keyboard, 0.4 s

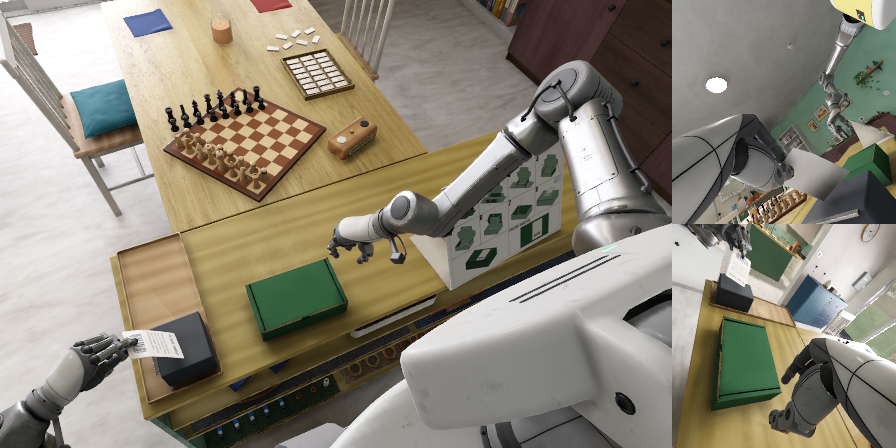R 80 884 528, -1 100 1, -96 -2 26, 25, tips 14 22 134, 16 79 135, 7 47 80, -11 43 71. L -362 871 299, 55 50 67, -32 87 -39, 0, tips 18 -49 133, 18 -60 135, 7 -49 68, -11 -47 60. Base. Camera 1779, 5 82 58, 100 -6 0

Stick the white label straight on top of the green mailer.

L> a2 r19 s2
